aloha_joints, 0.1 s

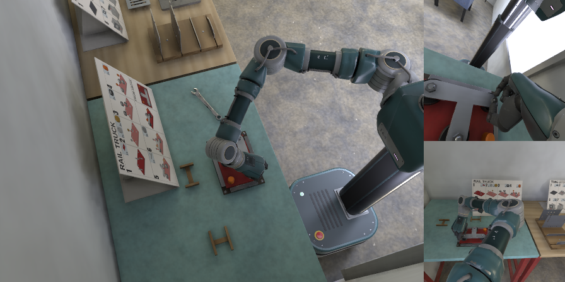R joints 88 32 -106 80 125 -89 -118, 478 -95 51, 1 1 -100, -94 33 0, 7, tips 17 31 107, 18 63 107, 7 43 74, -10 40 66, -21 39 59. Torso joints 718. Base. Camera 730 291 1245, -12 -40 -91, -96 29 0
[1.532, 0.561, -1.844, 1.400, 2.175, -1.547, -2.061, 0.08, 0.017, 0.031, 0.107, 0.018, 0.063, 0.107, 0.007, 0.043, 0.074, -0.010, 0.040, 0.066, -0.021, 0.039, 0.059, 0.718, 0.000, 0.000, 0.000]

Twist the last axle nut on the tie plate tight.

[1.579, 0.447, -1.908, 1.382, 2.077, -1.712, -2.401, 0.08, 0.017, 0.031, 0.107, 0.018, 0.063, 0.107, 0.007, 0.043, 0.074, -0.010, 0.040, 0.066, -0.021, 0.039, 0.059, 0.714, 0.000, 0.000, 0.000]
